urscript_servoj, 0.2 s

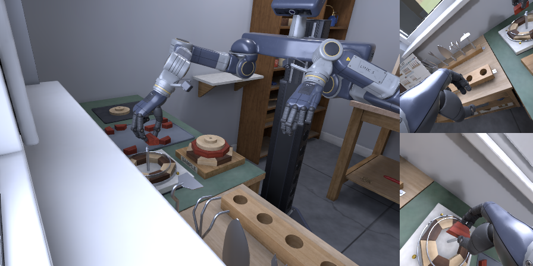R joints 27 103 -96 67 73 -68 59, 666 -161 175, 0 0 -100, 98 -22 0, 21, tips 16 28 124, 26 64 125, 7 65 125, -10 43 56, -22 42 51. L joints 59 94 -59 124 77 -97 61, 412 192 235, 0 0 -100, -100 0 0, 30, tips 15 -24 124, 24 -69 125, 7 -70 125, -10 -40 66, -22 -39 59. Torso joints 481. Base. Camera 1125 443 533, -69 -59 -42, -66 75 4
servoj([0.4645, 1.7930, -1.6677, 1.1733, 1.2753, -1.1937, 1.0247]) # right
rq_move(198) # right
set_thumb([0.016, 0.028, 0.124]) # right
set_index([0.026, 0.064, 0.125]) # right
set_middle([0.007, 0.065, 0.125]) # right
set_ring([-0.010, 0.043, 0.056]) # right
set_little([-0.022, 0.042, 0.051]) # right
servoj([1.0287, 1.6384, -1.0214, 2.1590, 1.3470, -1.6994, 1.0594]) # left
rq_move(175) # left
set_thumb([0.015, -0.024, 0.124]) # left
set_index([0.024, -0.069, 0.125]) # left
set_middle([0.007, -0.070, 0.125]) # left
set_ring([-0.010, -0.040, 0.066]) # left
set_little([-0.022, -0.039, 0.059]) # left
set_torso([0.481])
set_base([0.000, 0.000, 0.0000])

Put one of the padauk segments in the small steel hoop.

servoj([0.3673, 1.8028, -1.7424, 1.1380, 1.2343, -1.3125, 1.3150]) # right
rq_move(238) # right
set_thumb([0.022, 0.069, 0.103]) # right
set_index([0.021, 0.041, 0.116]) # right
set_middle([0.005, 0.045, 0.116]) # right
set_little([-0.021, 0.042, 0.052]) # right
servoj([1.0286, 1.6398, -1.0192, 2.1577, 1.3492, -1.7004, 1.0588]) # left
rq_move(174) # left
set_thumb([0.015, -0.025, 0.124]) # left
set_little([-0.021, -0.039, 0.059]) # left
set_base([0.000, 0.000, 0.0003])
